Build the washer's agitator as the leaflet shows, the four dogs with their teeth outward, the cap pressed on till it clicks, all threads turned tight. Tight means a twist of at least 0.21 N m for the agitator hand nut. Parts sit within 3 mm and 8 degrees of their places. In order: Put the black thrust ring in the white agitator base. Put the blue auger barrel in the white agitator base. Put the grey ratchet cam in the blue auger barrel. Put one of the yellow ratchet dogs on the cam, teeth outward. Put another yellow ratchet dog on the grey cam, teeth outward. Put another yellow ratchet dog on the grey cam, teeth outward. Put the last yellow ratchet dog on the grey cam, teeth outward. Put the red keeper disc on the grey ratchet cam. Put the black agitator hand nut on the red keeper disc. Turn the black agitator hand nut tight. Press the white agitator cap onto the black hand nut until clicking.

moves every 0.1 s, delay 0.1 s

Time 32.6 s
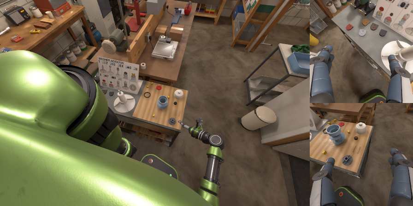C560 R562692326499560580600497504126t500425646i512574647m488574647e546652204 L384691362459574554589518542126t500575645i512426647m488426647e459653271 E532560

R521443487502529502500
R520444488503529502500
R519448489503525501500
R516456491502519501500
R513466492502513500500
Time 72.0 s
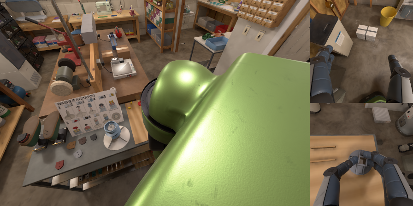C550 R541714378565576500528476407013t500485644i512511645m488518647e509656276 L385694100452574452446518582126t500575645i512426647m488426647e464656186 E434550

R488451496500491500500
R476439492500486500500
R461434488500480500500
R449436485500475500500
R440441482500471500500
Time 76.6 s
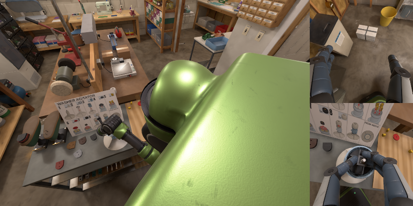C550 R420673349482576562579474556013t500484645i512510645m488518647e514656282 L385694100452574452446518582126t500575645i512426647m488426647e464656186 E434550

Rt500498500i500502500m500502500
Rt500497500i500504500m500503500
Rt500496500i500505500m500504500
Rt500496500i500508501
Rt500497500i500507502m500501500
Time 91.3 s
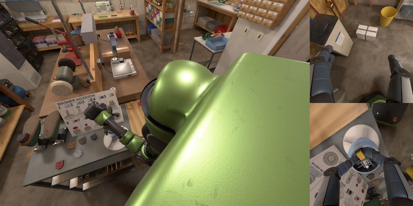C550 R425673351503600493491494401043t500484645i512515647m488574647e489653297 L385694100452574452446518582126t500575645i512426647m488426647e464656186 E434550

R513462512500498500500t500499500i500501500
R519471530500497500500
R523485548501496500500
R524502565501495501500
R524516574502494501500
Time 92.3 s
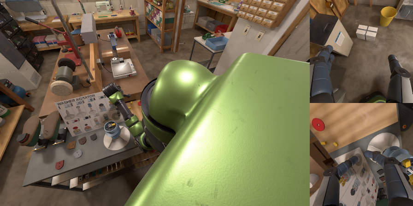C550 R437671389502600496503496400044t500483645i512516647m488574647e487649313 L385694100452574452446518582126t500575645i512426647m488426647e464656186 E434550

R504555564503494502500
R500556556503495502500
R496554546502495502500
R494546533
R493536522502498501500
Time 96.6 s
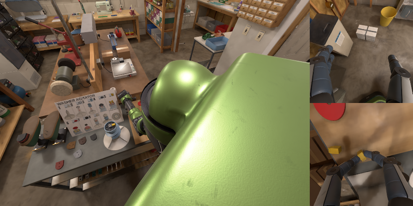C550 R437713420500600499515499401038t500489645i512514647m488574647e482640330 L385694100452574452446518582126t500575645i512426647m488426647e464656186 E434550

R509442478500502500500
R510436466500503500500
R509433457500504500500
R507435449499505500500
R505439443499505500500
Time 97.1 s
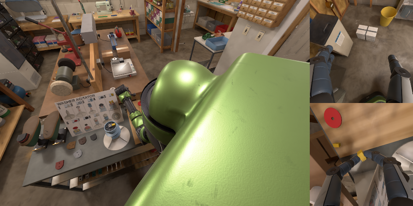C550 R440690409500600500511500401038t500489645i512514647m488574647e487646321 L385694100452574452446518582126t500575645i512426647m488426647e464656186 E434550

R502444438499506500500
R499448434499506499500
R496453430499506499500
R493457428499506499500
R489462426499506500500
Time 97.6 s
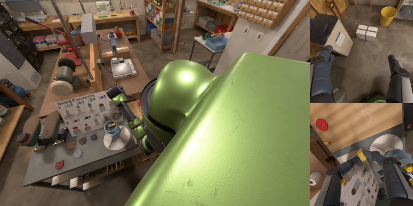C550 R439668384500600501503501400038t500489645i512514647m488574647e490651308 L385694100452574452446518582126t500575645i512426647m488426647e464656186 E434550

R486466425499506500500
R481472424498506500500
R476478426498505500500
R470488435499505500500
R465497447499504500500
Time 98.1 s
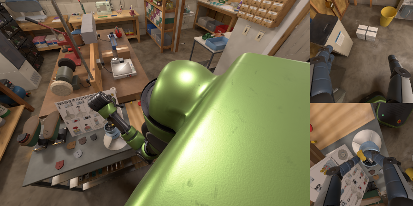C550 R432656354500600500495500400038t500489645i512514647m488574647e489653299 L385694100452574452446518582126t500575645i512426647m488426647e464656186 E434550

R461508468499503500500
R461516487499502500500
R467519503499502500500
R475518511
R485512510
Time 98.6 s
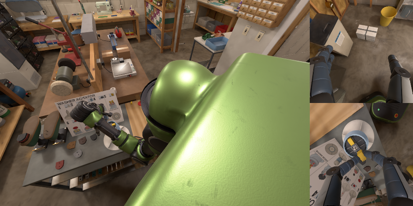C550 R417660345500600500491500400038t500489645i512514647m488574647e483651297 L385694100452574452446518582126t500575645i512426647m488426647e465656186 E434550

hold
hold
hold
hold
hold
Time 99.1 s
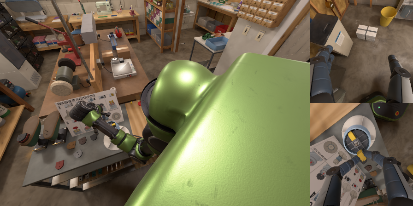C550 R414663347500600499491499400038t500489645i512514647m488574647e480650299 L385694100452574452446518582126t500575645i512426647m488426647e464656186 E434550

hold
hold
R502500501
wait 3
R502506501498502499500
R502513502495503498500
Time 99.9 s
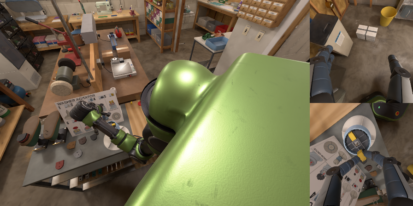C550 R415663347500600499491499400038t500489645i512514647m488574647e481650299 L385694100452574452446518582126t500575645i512426647m488426647e464656186 E434550

R503518502495503498500
R503519502496502498500
R503516501
R502513500499501500500
R502510500
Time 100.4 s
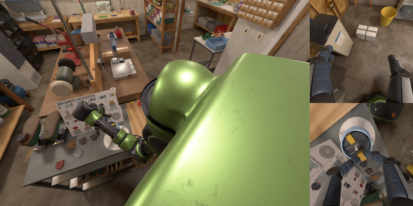C550 R415670348502600494488494401038t500489645i512514647m488574647e481651299 L385694100452574452446518582126t500575645i512426647m488426647e465656186 E434550

R501508500500499500500
R501506500500497500500
R501506500500495500500
hold
hold
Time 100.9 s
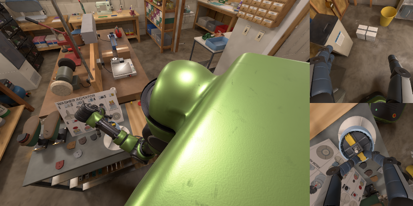C550 R415673348503600494491494401038t500489645i512514647m488574647e483651298 L385694100452574452446518582126t500575645i512426647m488426647e465656186 E434550

hold
hold
Rt500498499i500502500
hold
Rt500498499
Rt500497500i500501500
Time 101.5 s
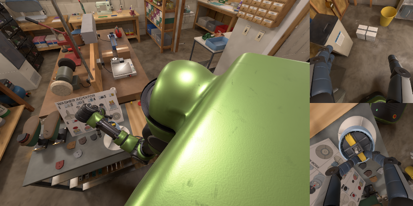C550 R415673348503600494492494401040t500487644i512515647m488574647e483651298 L385694100452574452446518582126t500575645i512426647m488426647e464656186 E434550

Rt500496501
hold
hold
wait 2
R501487500
R503475501500501500500
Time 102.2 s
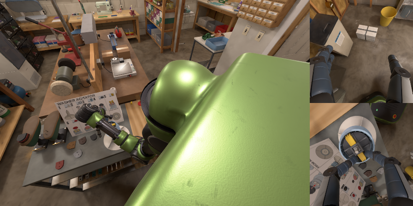C550 R415673348503600494492494401045t500483645i512516647m488574647e483651298 L385694100452574452446518582126t500575645i512426647m488426647e464656186 E434550

R509465508500502500500
R519464517500504500500
R534471531500506500500
R548480543500508500500
R557491552501510500500
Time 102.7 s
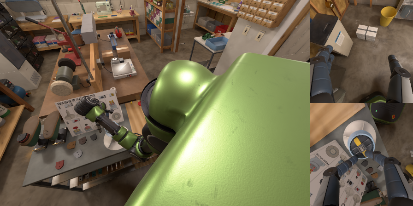C550 R420662352502600494488494401045t500483645i512516647m488574647e481650302 L385694100452574452446518582126t500575645i512426647m488426647e465656187 E434550

R561499556501512500500
R562506557502514500500
R561511556502515500500
R561515555502516500500
R560518555502516500500
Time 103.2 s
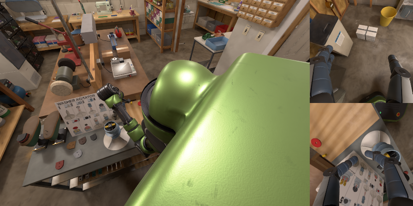C550 R443661374500600494472495404045t500483645i512516647m488574647e488651307 L385694100452574452446518582126t500575645i512426647m488426647e464656186 E434550

R560521555502516500500
R560524555502516500500
R559527554502516499500
R558530553502516499500
R557533552503516499500
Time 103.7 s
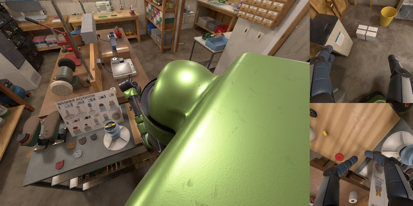C550 R467670396499600496451496413045t500483645i512516647m488574647e495650314 L385694100452574452446518582126t500575645i512426647m488426647e464656186 E434550

R556537551503515500500
R553541549503513500500
R550545545502512500500
R542547539502510499500
R533547531502508499500
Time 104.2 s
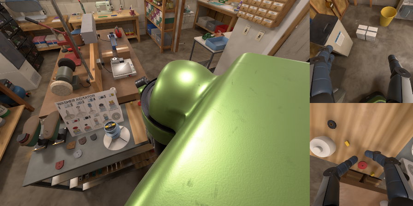C550 R489685417499600498434498425045t500483645i512516647m488574647e499647323 L385694100452574452446518582126t500575645i512426647m488426647e464656186 E434550

R522542520502505499500
R513535512501503500500
R506523504501502500500
hold
hold
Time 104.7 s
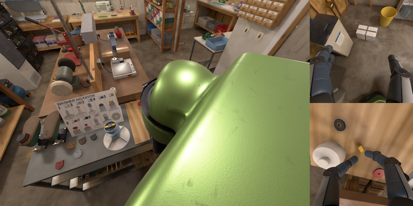C550 R499702425499600498429498430045t500483645i512516647m488574647e501645329 L385694100452574452446518582126t500575645i512426647m488426647e464656186 E434550

hold
hold
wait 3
R500498499
hold
hold
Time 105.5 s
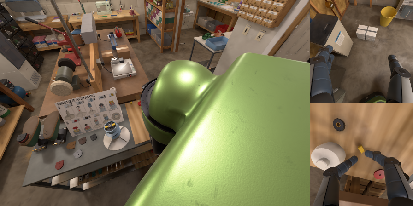C550 R499703425499600499428499430045t500483645i512516647m488574647e501645329 L385694100452574452446518582126t500575645i512426647m488426647e464656186 E434550

hold
R501509499500499500500
R501519499
R501527499
R501529500501499500500
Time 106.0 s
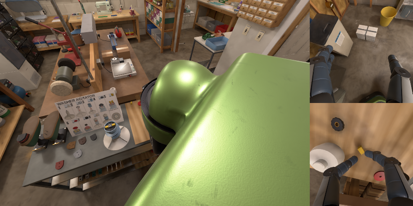C550 R499706425500600499429499430045t500483645i512516647m488574647e501645329 L385694100452574452446518582126t500575645i512426647m488426647e464656186 E434550

R501525500
R501520499
R500512499
hold
hold
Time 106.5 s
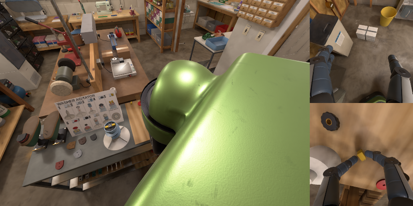C550 R499715426500600500429499429045t500483645i512516647m488574647e501644329 L385694100452574452446518582126t500575645i512426647m488426647e464656186 E434550

hold
R501499499
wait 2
Rt500502501i500497500
hold
Rt500502501
Rt500503500i500497500
hold
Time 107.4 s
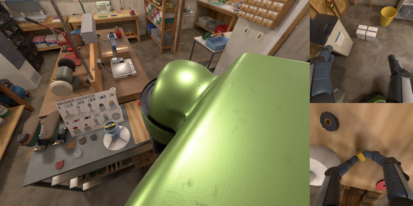C550 R499715426500600500429500429042t500485646i512514647m488574647e501644329 L385694100452574452446518582126t500575645i512426647m488426647e464656186 E434550

Ri500498499
Rt500503499i500497499
Rt500504498
Rt500505498i500495498
Rt500505498
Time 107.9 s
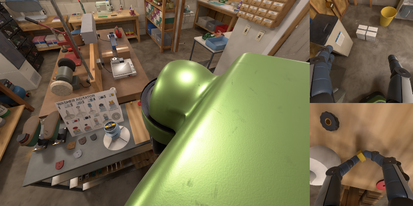C550 R499715426500600500429500429039t500487646i512513647m488574647e501644329 L385694100452574452446518582126t500575645i512426647m488426647e464656186 E434550

hold
Rt500504499
hold
hold
R500488498506503503500
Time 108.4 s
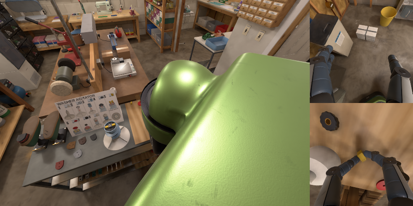C550 R499715426500600500429500429038t500488645i512513647m488574647e501644329 L385694100452574452446518582126t500575645i512426647m488426647e464656186 E434550

R499476495513506507500
R494464487520514515500
R487459477524520522500
R480459470525527529500
R476462466523530534500
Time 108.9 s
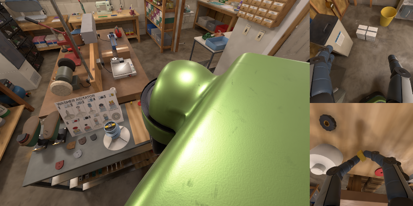C550 R497706423488598519421502439038t500488645i512513647m488574647e504650317 L385694100452574452446518582126t500575645i512426647m488426647e464656186 E434550

R475467465520533537500
R474471465516534539500
R475474466512534540500
R475476467509534541500
R474477467507534541500
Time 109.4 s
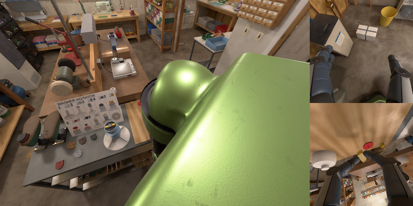C550 R486692411462574556407470476038t500488645i512513647m488574647e508656291 L385694100452574452446518582126t500575645i512426647m488426647e464656186 E434550

R474478467504535541500
R474479467502535541500
R474480468499535541500
R473480469497534541500
R473480469495534541500
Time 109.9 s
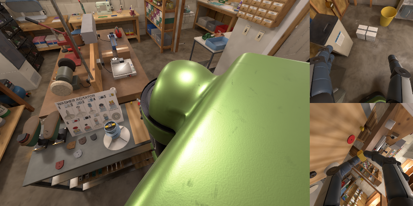C550 R475683398462546580436424513038t500488645i512513647m488574647e512655275 L385694100452574452446518582126t500575645i512426647m488426647e464656186 E434550

R473481469492534541500
R473481468490534540500
R472481468487534540500
R471481468485534539500
R471481469482535538500
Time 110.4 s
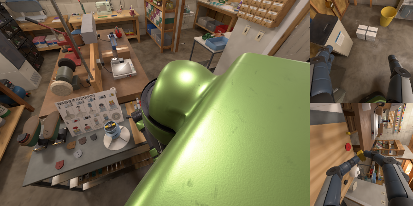C550 R463675386481538591499408539038t500488645i512513647m488574647e518654270 L385694100452574452446518582126t500575645i512426647m488426647e464656187 E434550

R471481469480535536500
R471481469477534535500
R471481469476534534500
R470481469474534532500
R469481468471534531500
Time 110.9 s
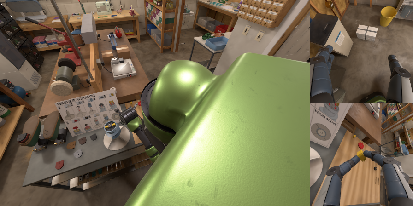C550 R452667373500558582563436545038t500488645i512513647m488574647e517655276 L385694100452574452446518582126t500575645i512426647m488426647e464656186 E434550

R468482467469533529500
R467483465467533527500
R465484462464532523500
R463485459463530520500
R462490458463526515500
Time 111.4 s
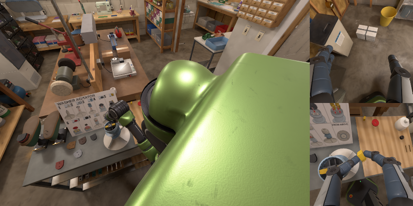C550 R438661358503587549596484523038t500488645i512513647m488574647e508656287 L385694100452574452446518582126t500575645i512426647m488426647e464656186 E434550

R464497460466522510500
R471506469472516504500
R480513479478512499500
R490512489486507498500
R496507495
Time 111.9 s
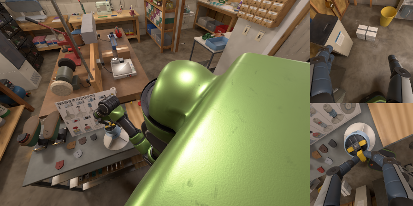C550 R425661343499600506600501495038t500488645i512513647m488574647e498655294 L385694100452574452446518582126t500575645i512426647m488426647e464656186 E434550

hold
hold
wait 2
R501500500
R502501500
hold
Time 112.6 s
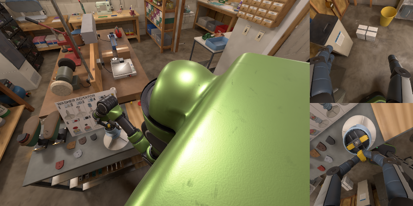C550 R423663342501600500600499492038t500488645i512513647m488574647e497655295 L385694100452574452446518582126t500575645i512426647m488426647e464656186 E434550

R502500500
hold
hold
R500505501500503498500
R499511502500505496500
R499516502500506495500
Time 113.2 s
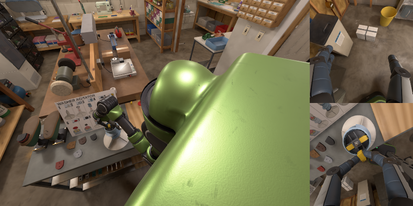C550 R423664342502600500600498491038t500488645i512513647m488574647e497655295 L385694100452574452446518582126t500575645i512426647m488426647e464656186 E434550

R499518502500506496500
R500516502
R501514501
R501511501501500500500
R501509501501499500500
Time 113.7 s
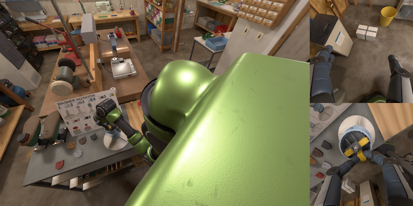C550 R423671343506600500599494485038t500488645i512513647m488574647e497655294 L385694100452574452446518582126t500575645i512426647m488426647e464656186 E434550

R501507500500497500500
R501506500500496500500
R501504500500496500500
hold
hold
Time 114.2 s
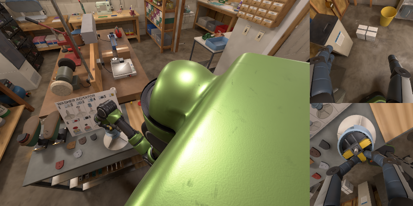C550 R423674343506600500599494489038t500488645i512513647m488574647e498655294 L385694100452574452446518582126t500575645i512426647m488426647e464656186 E434550

R501500500
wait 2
Rt500498499i500502500
hold
Rt500498499
Rt500497500i500501500
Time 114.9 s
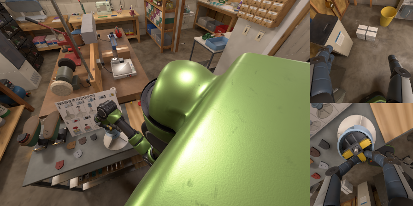C550 R423674343506600500599494489040t500487645i512515647m488574647e498655294 L385694100452574452446518582126t500575645i512426647m488426647e464656186 E434550

Rt500496501
Rt500497501i500499500
Ri500499500
Ri500500499
hold
Ri500501500
Ri500501500
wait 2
R502488499
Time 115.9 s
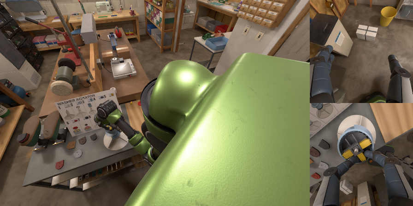C550 R423674343506600500599494489044t500483645i512516647m488574647e498655294 L385694100452574452446518582126t500575645i512426647m488426647e464656186 E434550

R503476500501499500500
R507465504501498500500
R511464512502497499500
R517470529503496498500
R521479547505494497500
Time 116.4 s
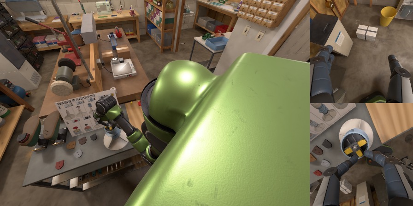C550 R425664345507600502599494491045t500483645i512516647m488574647e495654296 L385694100452574452446518582126t500575645i512426647m488426647e464656186 E434550

R523491563507492497500
R523502572508490497500
R522512576510488497500
R520518577511487497500
R518523576512486497500
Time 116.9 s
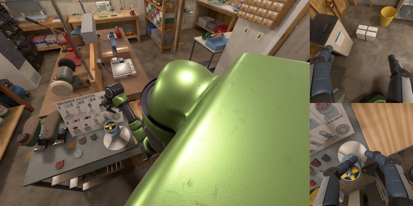C550 R434662371510599513599490503045t500483645i512516647m488574647e491652306 L385694100452574452446518582126t500575645i512426647m488426647e464656186 E434550

R517526575512486497500
R515530573513485497500
R514534572513485498500
R512537571513486499500
R510541570512486499500
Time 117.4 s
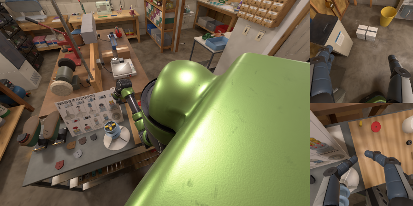C550 R440674402509595531596484521045t500483645i512516647m488574647e491649317 L385694100452574452446518582126t500575645i512426647m488426647e464656186 E434550

R507544567511487500500
R504547563510488500500
R500547554509490500500
R497545545508493500500
R495539532506495501500
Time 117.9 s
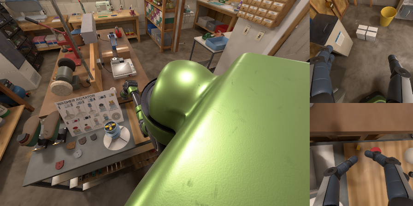C550 R442692428504590544592479535045t500483645i512516647m488574647e490643329 L385694100452574452446518582126t500575645i512426647m488426647e464656186 E434550

R494531521504497501500
R496520511
hold
R499502500501499500500
R500500499
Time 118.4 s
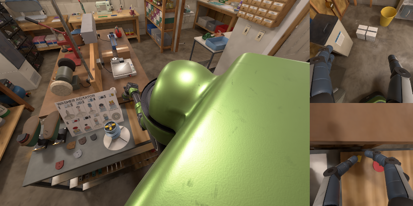C550 R440702436502588548590478537045t500483645i512516647m488574647e488637336 L385694100452574452446518582126t500575645i512426647m488426647e464656186 E434550

hold
hold
Rt500498500i500513500m500496500
Ri500520503m500483504
Ri500521503m500478505
Ri500521501m500478504
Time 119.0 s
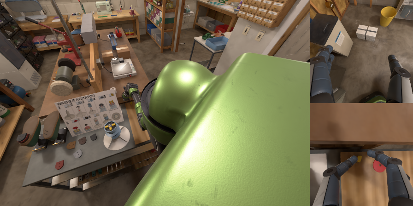C550 R440703436501588548590478537048t500482645i512526648m488568648e488637336 L385694100452574452446518582126t500575645i512426647m488426647e464656186 E434550

Ri500522499m500478502
Ri500520498m500478500
Ri500515499m500478499
Ri500510500m500483498
Ri500507500m500488497
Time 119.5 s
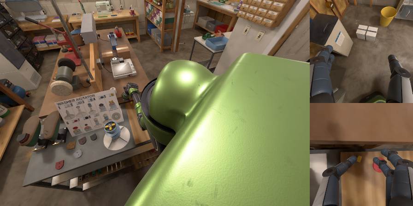C550 R440703436501588548590478537046t500481645i512556648m488533651e488637336 L385694100452574452446518582126t500575645i512426647m488426647e464656186 E434550

Ri500507500m500492497
Ri500507499m500494497
Ri500507499
Ri500507499
Ri500506499
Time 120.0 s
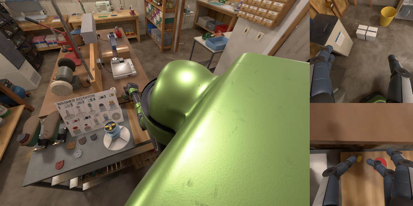C550 R440703436502588548590478537045t500481645i512568648m488519647e488637336 L385694100452574452446518582126t500575645i512426647m488426647e464656186 E434550

hold
hold
R500498499
hold
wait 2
R501509499
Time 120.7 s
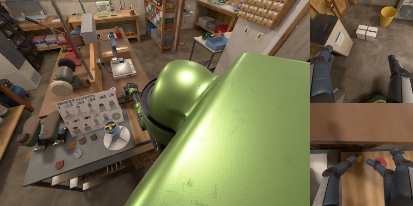C550 R440702436502588548590478537048t500481645i512574647m488519647e488637336 L385694100452574452446518582126t500575645i512426647m488426647e464656186 E434550

R501519499
R501526499
R500527499
R500524499
R500519499
